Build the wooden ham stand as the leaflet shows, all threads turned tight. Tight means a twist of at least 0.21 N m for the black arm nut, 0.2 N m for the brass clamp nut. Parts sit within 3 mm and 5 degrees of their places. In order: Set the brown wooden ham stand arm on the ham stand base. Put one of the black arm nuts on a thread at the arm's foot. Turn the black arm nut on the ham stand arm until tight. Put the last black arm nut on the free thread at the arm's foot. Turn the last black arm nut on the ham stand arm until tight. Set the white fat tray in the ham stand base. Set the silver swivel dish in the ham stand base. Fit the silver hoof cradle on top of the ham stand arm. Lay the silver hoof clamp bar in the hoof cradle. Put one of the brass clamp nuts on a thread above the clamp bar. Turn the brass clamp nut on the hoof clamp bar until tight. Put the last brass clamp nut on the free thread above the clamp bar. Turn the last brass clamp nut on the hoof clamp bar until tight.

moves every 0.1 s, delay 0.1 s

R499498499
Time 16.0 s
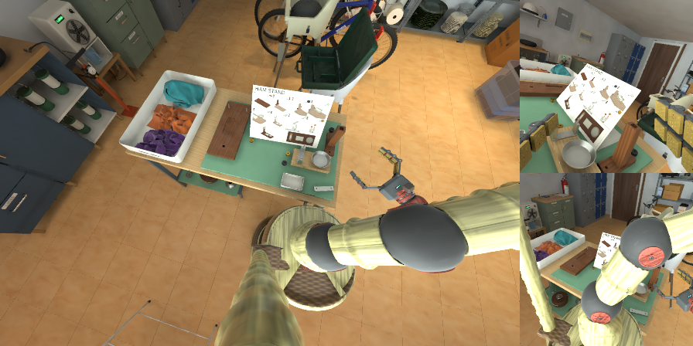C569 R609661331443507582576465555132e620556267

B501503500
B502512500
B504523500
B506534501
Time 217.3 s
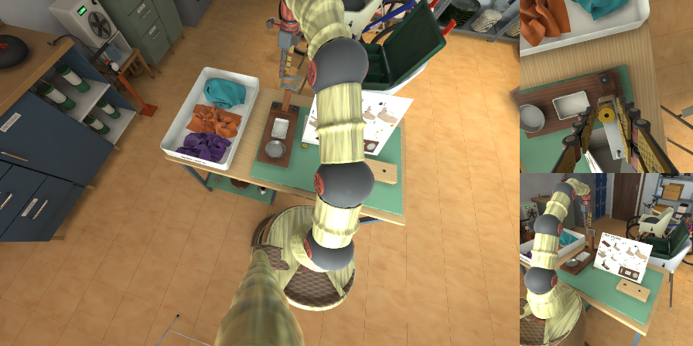C569 R528641435501600499535501593033e540559331

R501498498500443500500
R501498499500442501500
R501498499500442501500
R501498498500442500500
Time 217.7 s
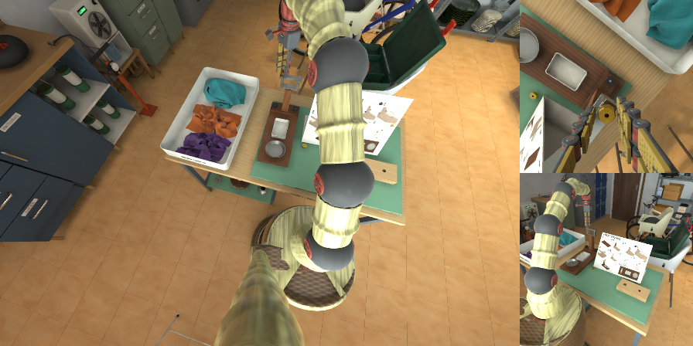C569 R528640435501600499451501587033e540559331

R501498498500442500500
R501498498500443500500
R501498499500443500500
R501498499500442501500
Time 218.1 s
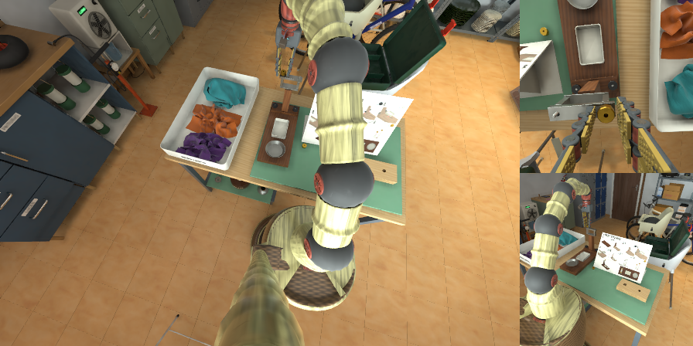C569 R528640435501600499402501519033e540559331

R501498498500442501500
R502498498500443500500
R501498498501443500500
R501498499500442500500
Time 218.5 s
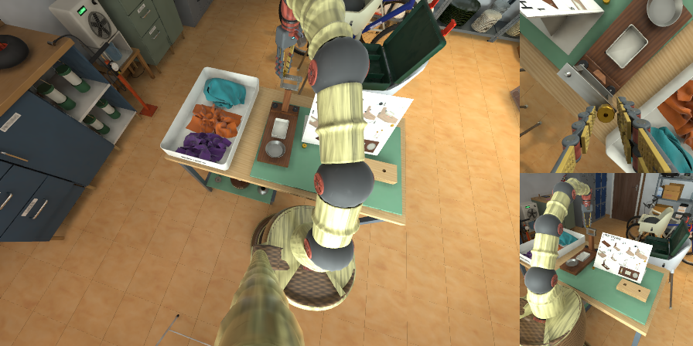C569 R528640435501600499422500438033e540558331

R501498499500442500500
R501499499500442500500
R501498498500443501500
R501497498500443501500
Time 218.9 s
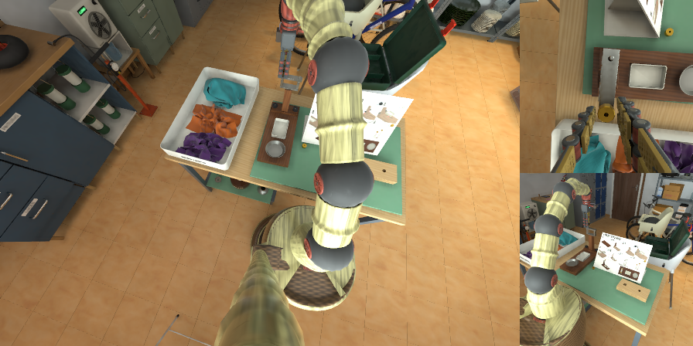C569 R528641435501600499498499400033e540559331

R501497498500442500500
R501498498501442500500
R501498498500444500500
R501498498500452500500
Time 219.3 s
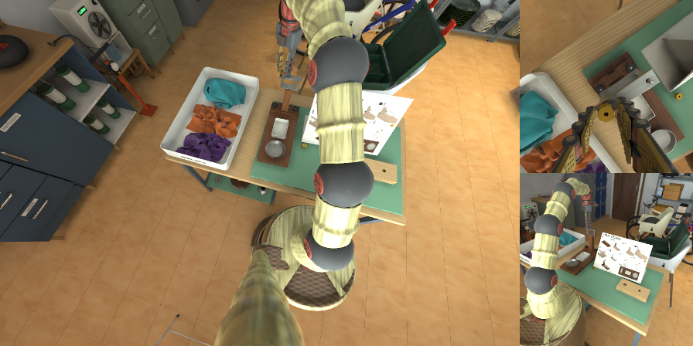C569 R528640435501600500575499434033e540558331

R501499499500462501489
R501498499500479501500
R501498499500493500500
hold
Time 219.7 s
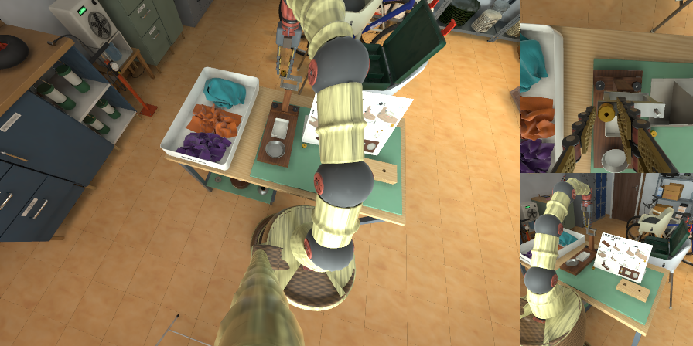C569 R528640435500600499599499484033e540558331

R501498498
hold
R501498498500500500496
hold
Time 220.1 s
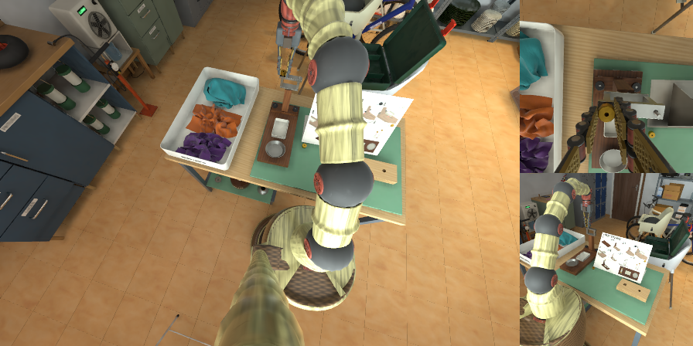C569 R528640435501600499599499485024e540558331

hold
hold
hold
R501497497
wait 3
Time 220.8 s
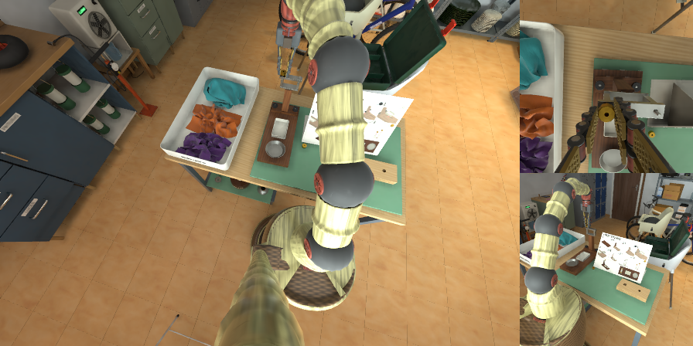C569 R528640435501600499599499485023e540558330

R501497498500515500500
R501497499500532500500
R501497499500545500500
R501498498500553500500
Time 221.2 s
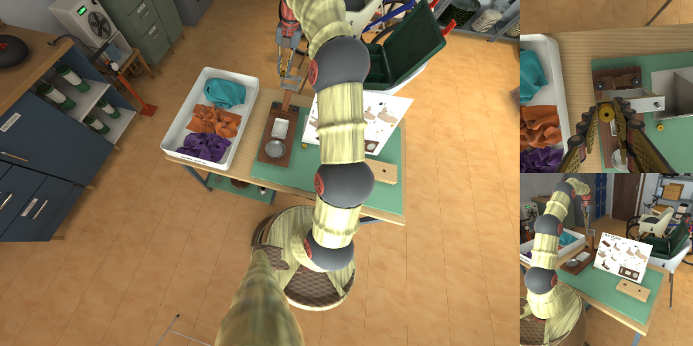C569 R528640435500600499593499462023e540558330

R501497498500556499500
R502497498500557499500
R501498498500558500500
R501498498500558500500
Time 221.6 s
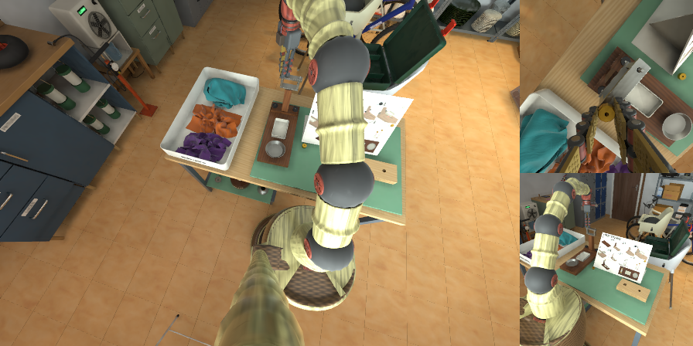C569 R528640435501600500535499406023e540558330

R501498498500558500500
R501498498500558500500
R501498498500558500500
R501498498500557500500
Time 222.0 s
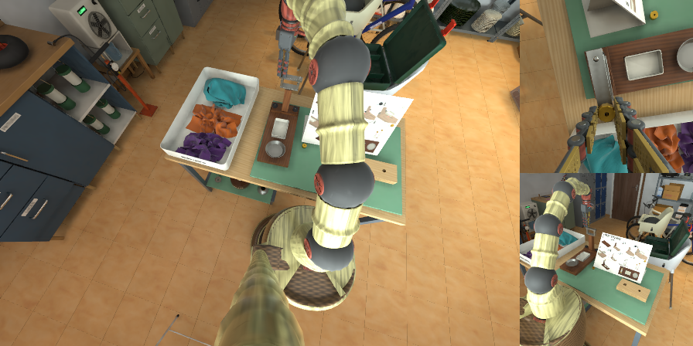C569 R528640435500600500451500413023e540558330

R501498498500557500500
R501498498500558500500
R501498498500558500500
R501498498500558500500
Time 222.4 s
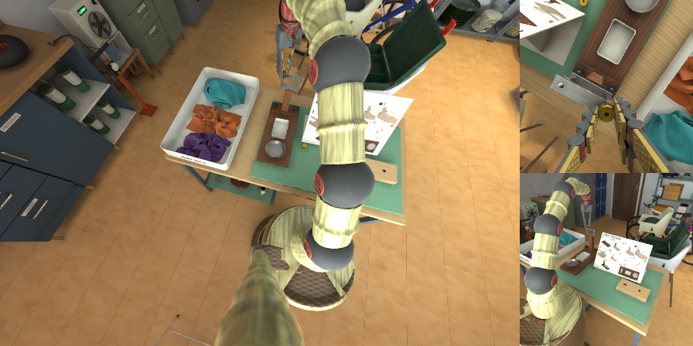C569 R528640435501600500402501481023e540557330

R501498498500558500500
R501498498500558500500
R501498498500557500500
R501498498500557500500
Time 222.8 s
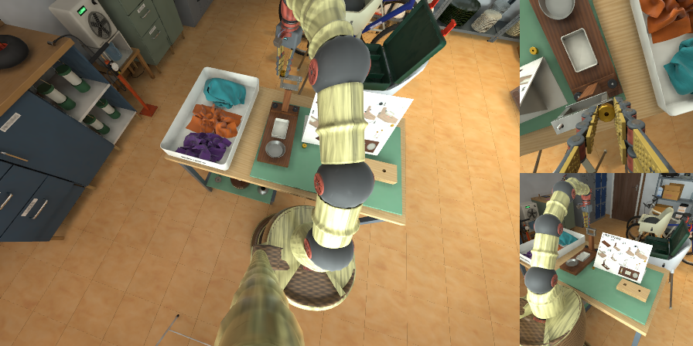C569 R528640435501600500423501563023e540558330

R501498498500558500500
R501497498500558500500
R501497498500558500500
R501498499500558500500
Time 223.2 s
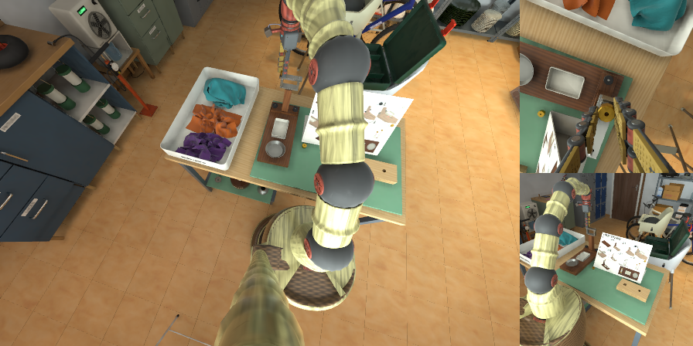C569 R528640435501600500498500600023e540558330

R501498499500558500500
R501498499500556500500e499511506
R501498498500548500500
R501498498500538500510
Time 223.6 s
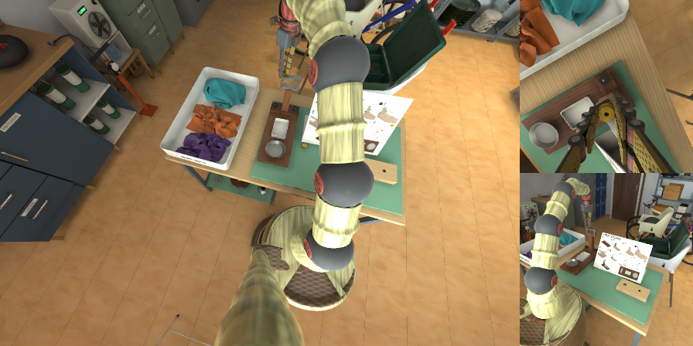C569 R528640435500600499575500566023e540558331

R501498498500522499500
R501498498500505499500
R501498498500486500500
R501498499500470501500
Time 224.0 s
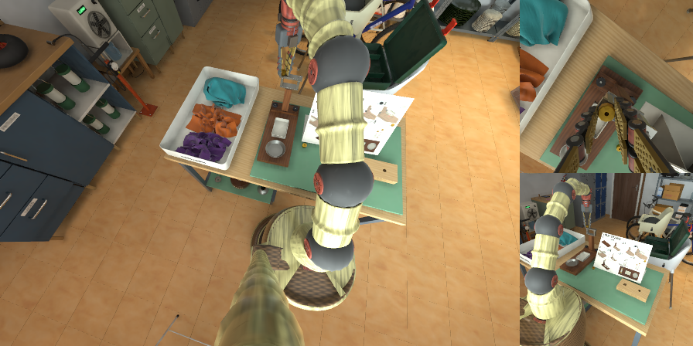C569 R528639435501600499593499537028e540558331

R501498499500456501500
R501498498500446500500
R501498498501443500500
R501498498500443500500
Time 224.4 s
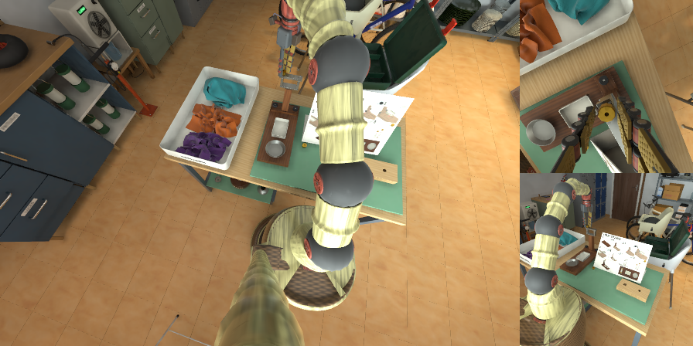C569 R528639435501600499555500584033e540558331

R502498498500442500500
R501499499500442501500
R501499499500443501500
R501498498500443500500
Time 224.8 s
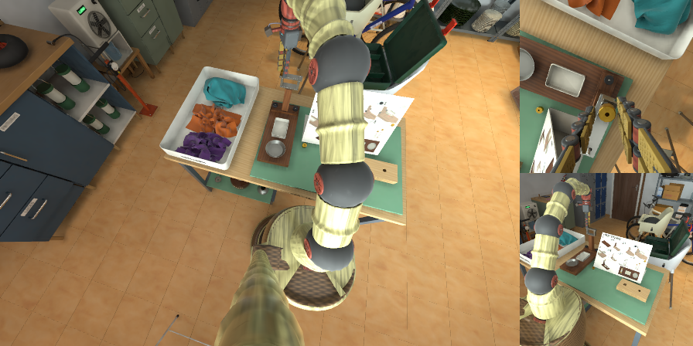C569 R528639435501600500471501596033e540557331

R501498498500442500500
R501498498500442500500
R501498499500442500500
R501498499500442500500
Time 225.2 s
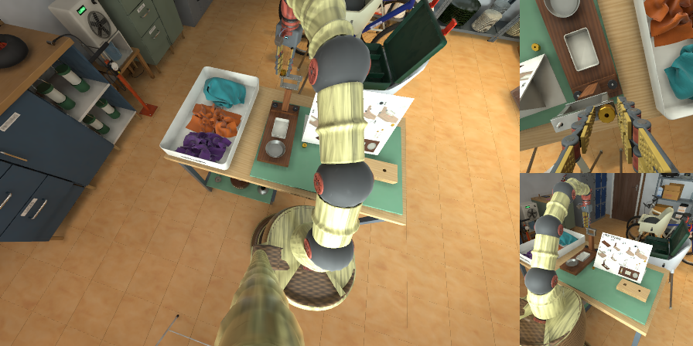C569 R528639435501600499408501540033e540558331

R501498498500443500500
R501499498500443500500
R501498498500442501500
R501498499500442501500
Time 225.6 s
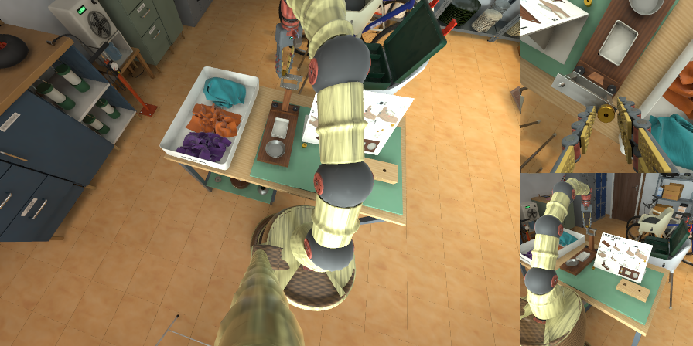C569 R528639435501600500410501456033e540557330

R501498499500442500500
R501499498500443500500
R501498498500443500500
R501498498500442500500
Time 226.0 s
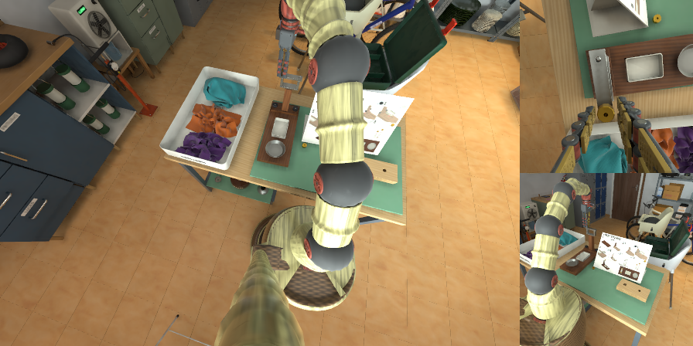C569 R528640435501600499476499403033e540558331

R501498498500442500500
R501498499500443501500
R501498499500443501500
R501498498500444500500
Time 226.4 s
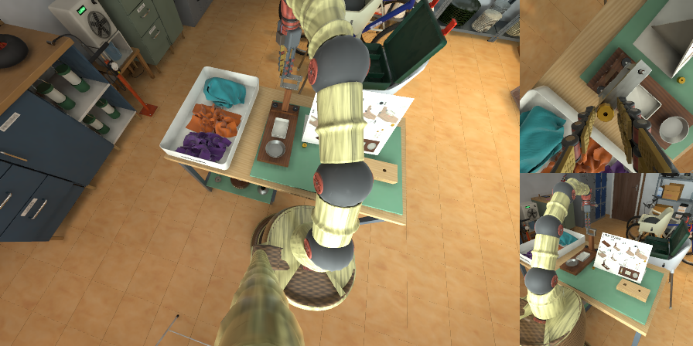C569 R528639435501600499559499419033e540558331

R501498498501451500500
R501498498501462501488
R501498498500479501500
R501498499500493500500
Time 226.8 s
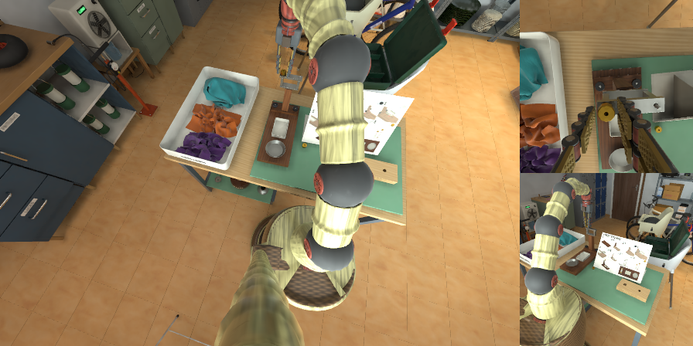C569 R528639435501600500598499478033e540557330

hold
hold
hold
hold
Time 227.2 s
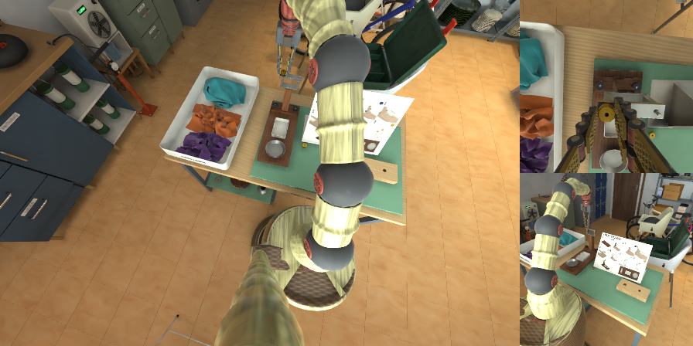C569 R528639435501600500599499485024e540557330

R502498498500500500496
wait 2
R501498498
hold
R501498498500508500500
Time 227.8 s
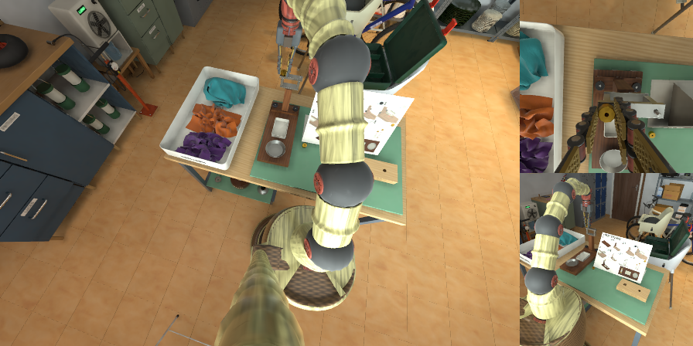C569 R528639435501600500599499485024e540557330

R501498498500522500500
R501498498500537500500
R501498498500549500500
R501498498500556500500
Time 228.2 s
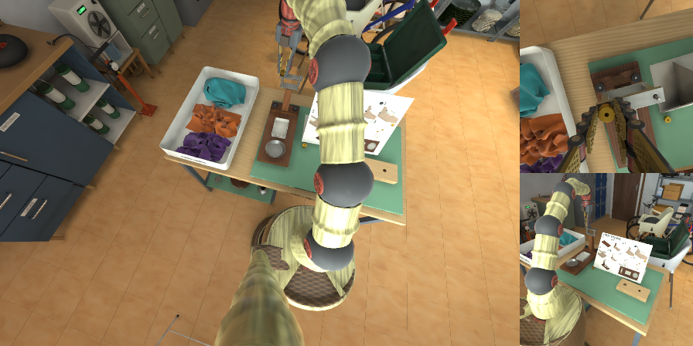C569 R528639435501600500584499446023e540557330

R501498498500558500500
R501498498500558500500
R501498498500557500500
R501498498499557500500
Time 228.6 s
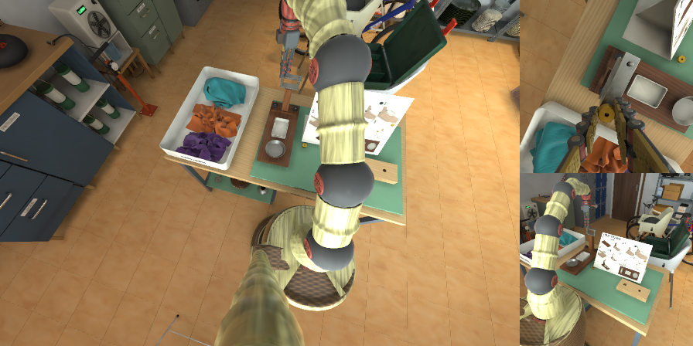C569 R528639435500600500514500401023e540557330

R501498498499558500500
R501498499500558500500
R501498499500558500500
R501498498500558500500
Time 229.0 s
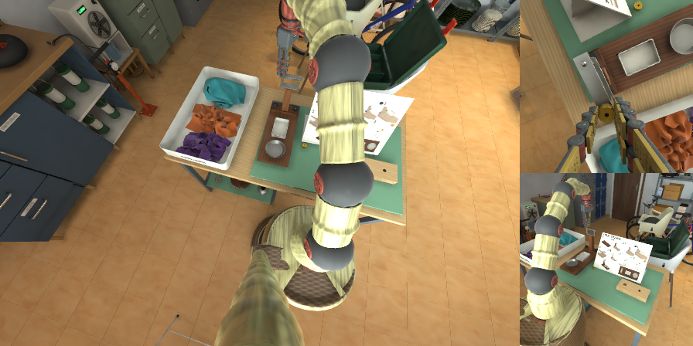C569 R528640435500600500433500425023e540557330

R501498498500558500500
R501498498500557500500
R501498499500557500500
R501498499500558500500
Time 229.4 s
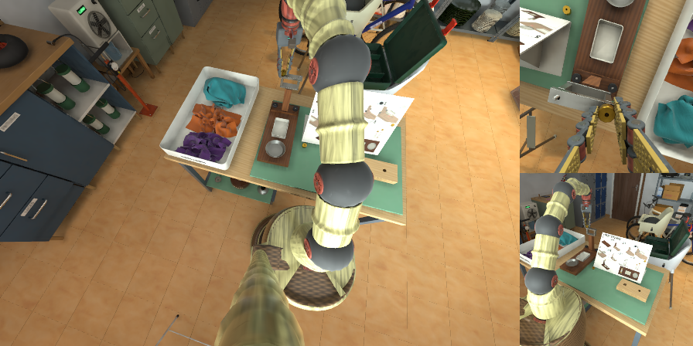C569 R528640435500600499400500503023e540557330

R501498498500558500500
R501498498500558500500
R501498498500558500500
R501498498500557500500
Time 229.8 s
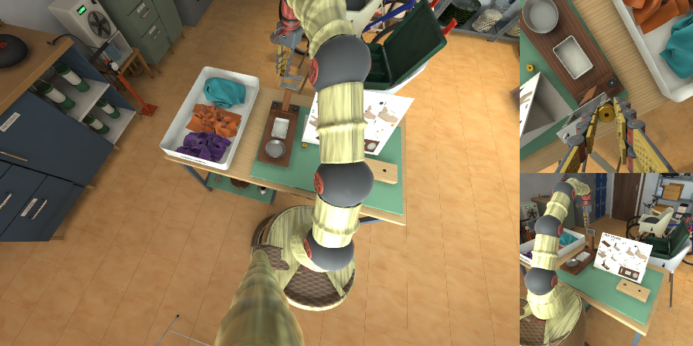C569 R528640435500600499438501578023e540557330

R501499498500557499500
R501499498500558499500
R501499498500558500500
R502499498500558500500
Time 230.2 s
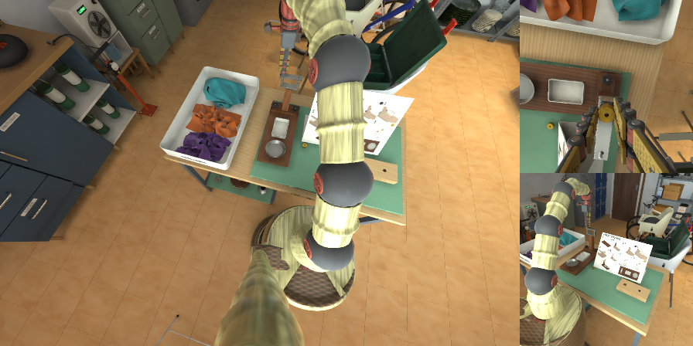C569 R528640435501600500520500598023e540557330

R502499498500558500500
R501499498500553500500
R501499498500544500500
R501499498500530500510
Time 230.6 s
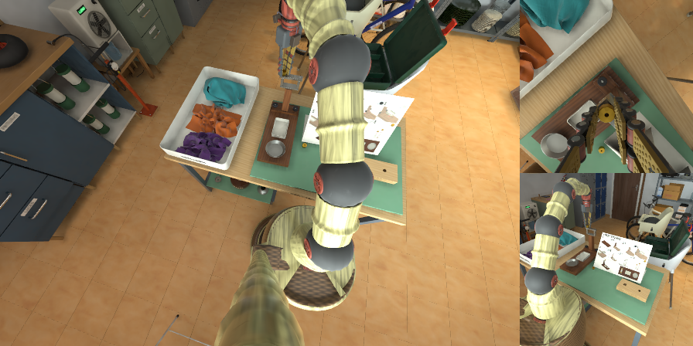C569 R528640435500600500585500553023e540557331

R501498498500513500500
R501498498500495500500
R501498498500478500500
R501498499500463500500
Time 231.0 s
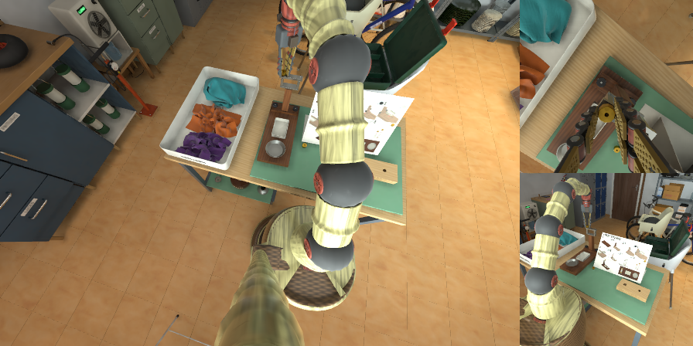C569 R528640435500600500590500544027e540557330

R501498499500450500500
R501498498500444500500
R501498498500443500500
R501498498500443500500
